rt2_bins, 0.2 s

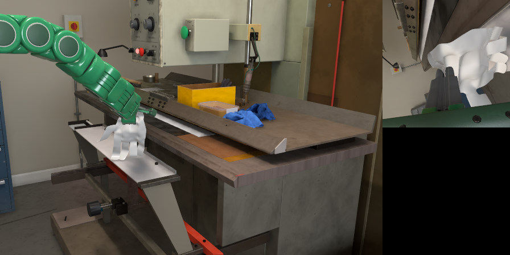R 855 364 962, 42 81 -41, -17 -37 -91, 2. Camera 306 -976 1295, 51 82 -25, 85 -52 1

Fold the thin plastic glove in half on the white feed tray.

0 128 115 120 127 129 124 242
